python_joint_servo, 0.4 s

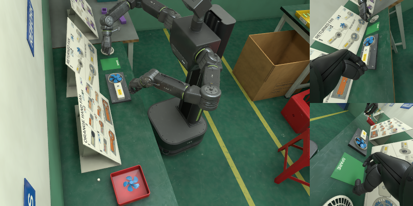R joints 103 75 -113 104 120 -53 -52, 471 -299 65, 1 0 -100, 39 92 1, 26, tips 13 12 91, 13 66 92, 5 37 62, -8 34 55, -18 33 49. L joints 110 56 -110 119 98 -45 1, 463 119 124, 0 0 -100, -50 87 0, 0, tips 12 -41 100, 21 -39 103, 3 -42 105, -10 -42 102, -24 -44 92. Torso joints 621. Base. Camera 872 951 1169, -35 -53 -77, -89 44 9
right.servo_j([1.803, 1.313, -1.966, 1.807, 2.091, -0.921, -0.909])
right.gripper.move(0.026)
right.move_thumb(0.013, 0.012, 0.091)
right.move_index(0.013, 0.066, 0.092)
right.move_middle(0.005, 0.037, 0.062)
right.move_ring(-0.008, 0.034, 0.055)
right.move_little(-0.018, 0.033, 0.049)
left.servo_j([1.915, 0.973, -1.912, 2.077, 1.704, -0.788, 0.016])
left.gripper.move(0.000)
left.move_thumb(0.012, -0.041, 0.100)
left.move_index(0.021, -0.039, 0.103)
left.move_middle(0.003, -0.042, 0.105)
left.move_ring(-0.010, -0.042, 0.102)
left.move_little(-0.024, -0.044, 0.092)
torso.move(0.621)
base.move(0.000, 0.000, 0.000)

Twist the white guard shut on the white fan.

right.servo_j([1.739, 1.402, -1.912, 1.591, 2.220, -1.138, -1.281])
right.move_little(-0.018, 0.033, 0.050)
left.servo_j([1.915, 0.972, -1.912, 2.075, 1.704, -0.788, 0.015])
left.move_thumb(0.007, -0.034, 0.102)
left.move_index(0.021, -0.040, 0.103)
left.move_middle(0.003, -0.041, 0.105)
left.move_ring(-0.010, -0.043, 0.102)
left.move_little(-0.023, -0.044, 0.092)
